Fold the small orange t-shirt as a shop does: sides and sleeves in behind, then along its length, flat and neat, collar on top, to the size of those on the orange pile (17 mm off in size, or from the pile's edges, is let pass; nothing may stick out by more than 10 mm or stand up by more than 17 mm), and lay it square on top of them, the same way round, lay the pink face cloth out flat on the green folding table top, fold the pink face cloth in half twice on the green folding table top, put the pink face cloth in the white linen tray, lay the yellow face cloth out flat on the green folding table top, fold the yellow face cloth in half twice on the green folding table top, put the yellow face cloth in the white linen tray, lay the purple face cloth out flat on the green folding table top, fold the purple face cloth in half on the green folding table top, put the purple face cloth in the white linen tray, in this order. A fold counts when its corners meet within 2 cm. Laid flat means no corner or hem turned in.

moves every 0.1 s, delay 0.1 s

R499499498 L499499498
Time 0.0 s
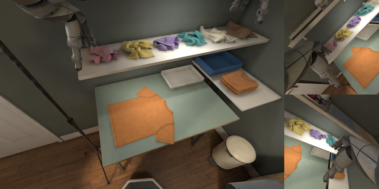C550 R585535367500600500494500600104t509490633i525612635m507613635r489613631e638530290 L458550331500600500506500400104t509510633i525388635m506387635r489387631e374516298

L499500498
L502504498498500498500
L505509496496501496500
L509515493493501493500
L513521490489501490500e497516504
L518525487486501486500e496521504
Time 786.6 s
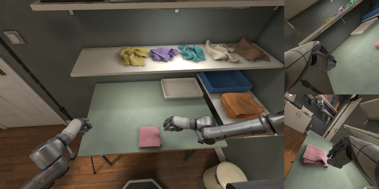C550 R537681333454588513415452524003t517540634i525558636m506560635r489560631e632583292 L424661325512591541475542413000t518454633i525445636m506447634r488445631e372617206

R491496498499506495500t501503500e505552437 Lt500492497
R497496499499506495500t501503501i500499500e496555435 Lt500492497
R501498501499507495500t500501500e489548446 Lt500492497
R498499501498509494500t500504498i499496498m500498499 Lt500492497
R493500502498511493500t501508497i498494498m500497499 Lt500492497
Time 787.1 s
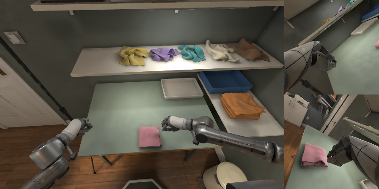C550 R534679332465593514415463537000t517544635i525556636m506555635r489555631e633607264 L424661326512591541475542413000t518454633i525445636m506447634r488445631e372617206

R491500502497513492500t501512496i498493497m500497499 Lt500492497
R490500502496514492500t501511497 Lt500492497
R489500502495515492500t501510497 Lt500492497
R487501502494515492500t501510497 Lt500492497
R486501502494515492500t501510496 Lt500492497
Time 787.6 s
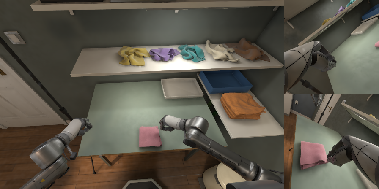C550 R532680333480597512420477556000t518545634i525555635m507554635r489555631e617628248 L424661326512591541475542413000t518454633i525445636m506447634r488445631e372617206

R486502503494516492500t501510496 Lt500492497
R487502502494515493500t501509496 Lt500492497
R488502502494514494500t501509497 Lt500492497
R488503502494513494500t501509497 Lt500492497
R490504502495511495500t501509497 Lt500492497
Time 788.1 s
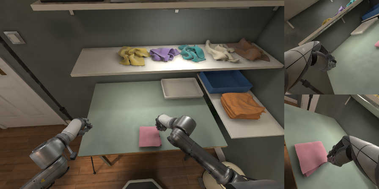C550 R526682334497600501440497580000t518546634i525555635m507554635r489555631e598640246 L424661326512591541475542413000t518454633i525445636m506447634r488445631e373617206

R492505502497508496500t501510497 Lt500492497
R494506501498506497500t501510497 Lt500492497
R497509500498503498500t501510497 Lt500492497
R499512499t501509496 Lt500492497
R500514499t501509497 Lt500492497
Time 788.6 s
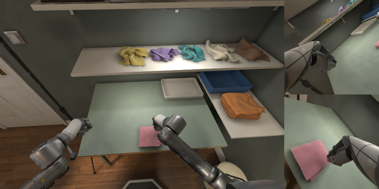C550 R523686335504600494452507587000t518546634i525555636m507554635r489555631e588644248 L424661326512591541475542413000t518454633i525445636m506447634r488445631e373617206

R500514500t501509496 Lt500492497
R501514499t501509497 Lt500492497
R501515499t501509497 Lt500492497
R501514499t501509497i498491498m500496499r500496500 Lt500492497
R501512499t501510497 Lt500492497
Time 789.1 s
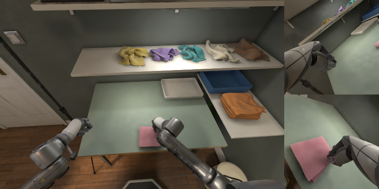C550 R523694335504600494452507587000t518546634i525555636m507554635r489555631e586644247 L424661326512591541475542413000t518454633i525445636m506447634r488445631e373617206

R501509499t501510496 Lt500492497
R501507499t501510496 Lt500492497
R500504500t501511496 Lt500492497
R500502502t501510496i499492497 Lt500492497
R501501504t501510496 Lt500492497
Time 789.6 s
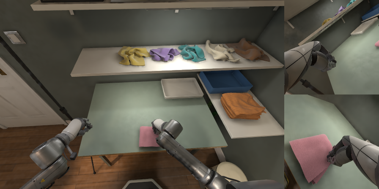C550 R523699335504600494452507587000t518545634i525554636m507552635r489551631e585644246 L424661326512591541475542413000t518454633i525445636m506447634r488445631e373617206

R501500505t501511496 Lt500492497
R501500506t501511497 Lt500492497
R501500507t501511497 Lt500492497
R501500507t501511497 Lt500492497
R501500505t501511496 Lt500492497
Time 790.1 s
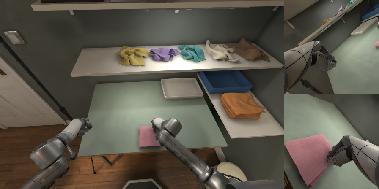C550 R523699338504600494452507587000t518545634i526553635m507552635r489551631e585644249 L424661326512591541475542413000t518454633i525445636m506447634r488445631e373617207

R500501503t501511496 Lt500492497
R500502501t501511496 Lt500492497
Rt501511496 Lt500492497
Rt501512496 Lt500492497
Rt501512496 Lt500492497
Rt501512496 Lt500492497
Rt501512496 Lt500492497
R501495499t500507497i498497499m500502500r500504501 Lt500492497
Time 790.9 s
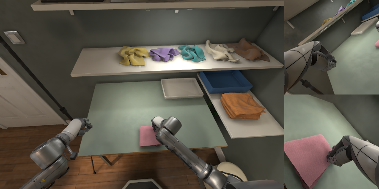C550 R523699340504600494452507587000t518545634i526553635m507552635r489551631e584644250 L424661326512591541475542413000t518454633i525445636m506447634r488445631e373617207

R501486499t499496499i500507501m500512501r500509500 Lt500492497
R501478500t497484500i501517501m500516501r500520501 Lt500492497
R500473499t497482501i500519500m500518501r500516500 Lt500492497
R502476497501500501500m500513500r500509499 Lt500492497
R504482495503500502500i499507499r500507499 Lt500492497
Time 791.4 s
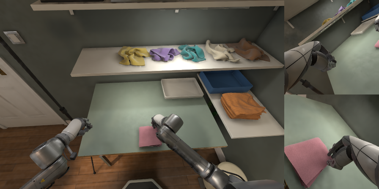C550 R523691339504600494452507587020t515532634i526568636m507568636r488569632e586644251 L424661326512591541475542413000t518454633i525445636m506447634r488445631e373617206

R508486491506500503500r500505500 Lt500492497
R513488486510500505500 Lt500492497
R516490481513500507500 Lt500492497
R518492477515500508500 Lt500492497
R518494476515500509500 Lt500492497
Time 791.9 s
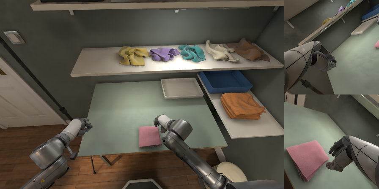C550 R528683334496600508452491587032t515526635i525575635m507575636r488575631e592642237 L424661326512591541475542413000t518454633i525445636m506447634r488445631e373617206

R518496476515500509500 Lt500492497
R516498476515500509500 Lt500492497
R515500477514500508500 Lt500492497
R514502477513500507500 Lt500492497
R513503477513500507500 Lt500492497
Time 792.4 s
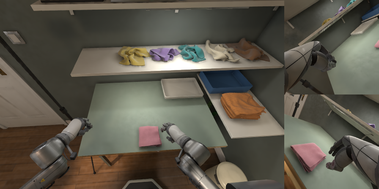C550 R536681323481592535456460580032t515526635i525575635m507575636r488575631e596636210 L424661326512591541475542413000t518454633i525445636m506447634r488445631e372617207

R512504476513500507500 Lt500492497
R512505475513500507500 Lt500492497
R511506476511501506500 Lt500492497
R510506478510501506500 Lt500492497
R508506483508500505500 Lt500492497
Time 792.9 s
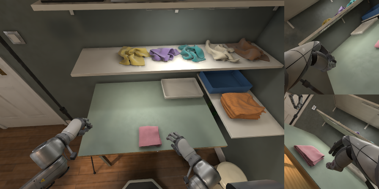C550 R541682312471578555462438568032t515526635i525575635m507575636r488575631e592630191 L424661326512591541475542413000t518454633i525445636m506447634r488445631e372617207

R506505487506500504500 Lt500492497
R503503492504500502500 Lt500492497
Lt500492497
R501501499 Lt500492497
Lt500492497
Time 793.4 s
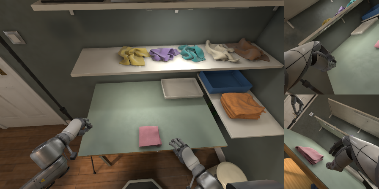C550 R544683306466570562466429562032t515526635i525575635m507575636r488575631e590628186 L424661326512591541475542413000t518454633i525445636m506447634r488445631e372617207

Lt500492497
Lt500492497
Lt500492497
R501500500 Lt500492497
Lt500492497
R501500500 Lt500492497
Lt500492497
Lt500492497
L503500500499501500500t500492497
L509502500498504501500t500492497
L516504501496507501500t500492497e486491521
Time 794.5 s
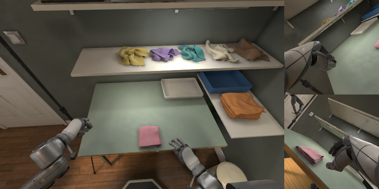C550 R544684306466571562466429562032t515526635i525575635m507575636r488575631e590628187 L425661326512591541475542413000t518454633i525445636m506447634r488445631e372617208

L524505502495510502500t500492497e483489532
L529507502494512503500t500492497
L531508502493513503500t500492497
L531508501493513503500t500492497
L531508501493513503500t500492497
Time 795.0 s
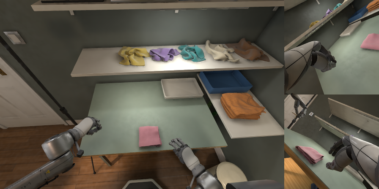C550 R544684306467571562466429562032t515526635i525575635m507575636r488575631e590628187 L438665327514595529457532416000t518454633i525445636m506447634r488445631e365613224

L531508500494513503500t500492497
L531508500494512503500t500492497
L532508500495512503500t500492497
L532508500495513504500t500492497
L532508500495513504500t500492497
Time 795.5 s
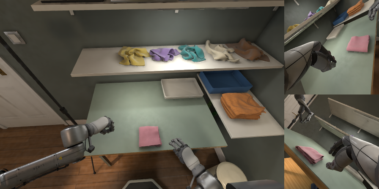C550 R544684306467571562466429562032t515526635i525575635m507575636r488575631e590628186 L455671327513598516436520426000t518454633i525445636m506447634r488445631e365612246

L533509500496513504500t500492497
L534508499496514504500t500492497
L537507498496515505500t500492497
L541507498497516506500t500492497
L542507498497516506500t500492497e529495551
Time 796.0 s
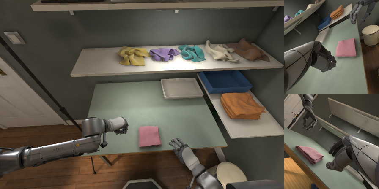C550 R544684306467571562466429562032t515526635i525575635m507575636r488575631e590628186 L471675326508600506420510441000t518454633i525445636m506447634r488445631e373612269

L541507497496516506500t500492497e532492550
L538508497497516506500t500492497
L533509497497514505500t500492497
L525511498498510503500t500492497
L518514498499507502500t500492497
